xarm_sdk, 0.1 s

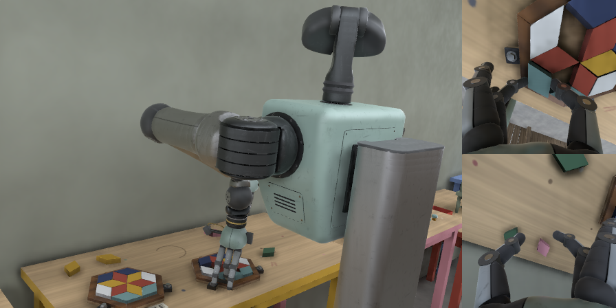R 586 -302 109, 0 0 -100, -50 87 0, 46, tips 0 -33 145, 23 100 131, 0 31 147, -23 101 131. L 364 -42 39, 0 1 -100, 49 -87 -1, 34, tips 0 28 145, 23 -80 145, 0 -25 146, -23 -78 145. Base. Camera -505 818 646, 72 -67 -20, -67 -74 10
right.set_servo_cartesian([586.2, -301.5, 109.3, -179.9, 0.1, -150.2])
right.set_gripper_position(312)
right.move_thumb(0.0, -32.8, 144.9)
right.move_index(23.0, 100.5, 131.1)
right.move_middle(0.0, 31.2, 146.8)
right.move_ring(-23.0, 101.0, 130.7)
left.set_servo_cartesian([364.3, -42.1, 39.0, -179.5, -0.1, 29.4])
left.set_gripper_position(232)
left.move_thumb(0.0, 27.6, 144.7)
left.move_index(23.0, -79.6, 144.7)
left.move_middle(0.0, -24.6, 146.2)
left.move_ring(-23.0, -78.3, 145.1)
base.move(0.0, 0.0, 0.0)

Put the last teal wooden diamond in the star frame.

right.set_gripper_position(315)
right.move_index(23.0, 103.1, 128.6)
right.move_middle(0.0, 31.0, 146.8)
right.move_ring(-23.0, 103.4, 129.1)
left.set_servo_cartesian([365.4, -42.3, 38.9, -179.5, -0.1, 29.7])
left.set_gripper_position(134)
left.move_thumb(0.0, 21.2, 143.6)
left.move_index(23.0, -80.0, 144.5)
left.move_middle(0.0, -16.0, 143.7)
left.move_ring(-23.0, -78.6, 145.0)
base.move(0.0, -0.1, 0.0)
